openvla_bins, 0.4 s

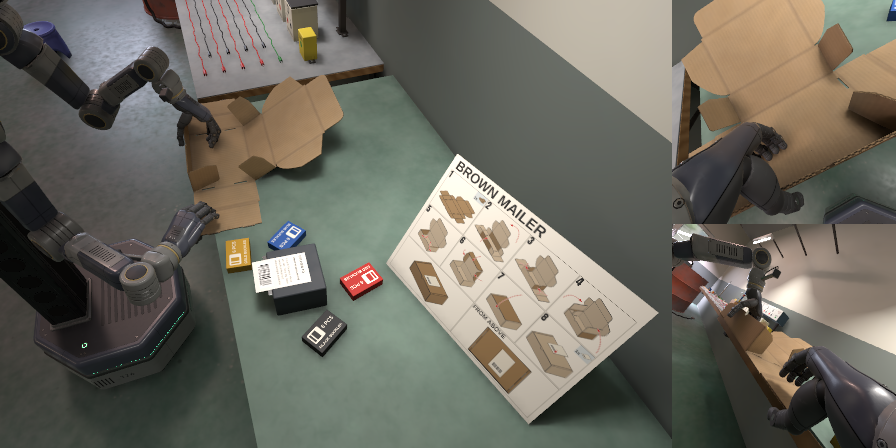R -335 3 1076, 23 -3 97, 24 -97 -8, 47, tips 15 16 124, 21 78 126, 4 78 125, -12 78 122, -28 80 109. L -400 -235 1253, -21 80 56, -92 4 -39, 66, tips 15 -5 124, 21 -86 125, 4 -86 123, -12 -81 121, -28 -84 109. Base. Camera 838, 0 -64 -77

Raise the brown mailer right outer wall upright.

143 114 130 128 128 128 125 128 128 128 128 128 128 128 128 128 128 128 128 128 128 128 128 128 128 128 128 128 172 128 128 128 128 128 128 128 128 128 128 128 128 128 128 128 128 128 128
